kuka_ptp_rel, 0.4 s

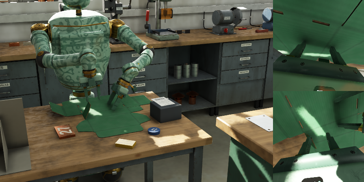R joints 81 6 -62 60 101 -119 -89, 610 -51 84, 2 7 -100, 10 99 7, 49. L joints 76 25 -78 73 113 -73 -31, 575 53 18, 0 -53 -85, 100 -1 0, 80. Torso joints 256. Base. Camera 2154 -380 644, -89 33 -32, 35 94 -2

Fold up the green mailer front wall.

R: PTP_REL {A1 1.47, A2 11.45, A3 -10.81, A4 31.48, A5 9.36, A6 -0.56, A7 59.97}
R: GRIP(60.4)
L: PTP_REL {A1 -0.10, A2 -0.06, A3 0.02, A4 -0.19, A5 0.01, A6 0.04, A7 -0.18}
L: GRIP(80.0)
